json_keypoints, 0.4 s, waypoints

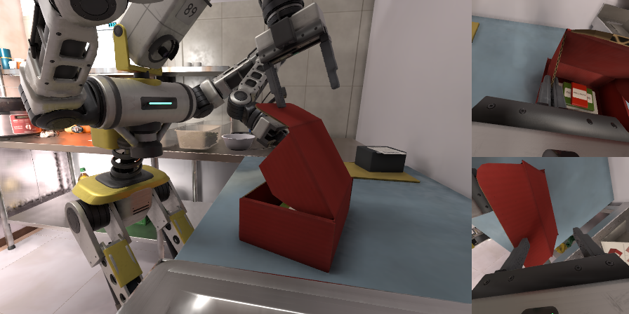R 507 -7 265, 35 1 -94, 94 2 35, 85. L 476 117 131, 86 6 -51, 8 -100 3, 2. Base. Camera 637 -424 249, -53 81 -24, 83 55 1
{"right": {"points": [465.1, -8.1, 377.4, 457.5, -8.5, 246.6, 556.0, -6.2, 283.0]}, "left": {"points": [372.6, 110.2, 192.3, 476.6, 105.9, 131.6, 474.8, 128.1, 131.0]}, "base": [0.0, 0.0, 0.000]}

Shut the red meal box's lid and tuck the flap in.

{"right": {"points": [455.0, -7.5, 317.7, 463.4, -7.5, 192.8, 530.2, -6.0, 217.7]}, "left": {"points": [374.3, 109.7, 193.4, 477.6, 107.3, 131.6, 475.8, 127.4, 131.1]}, "base": [-0.1, 0.0, 0.000]}
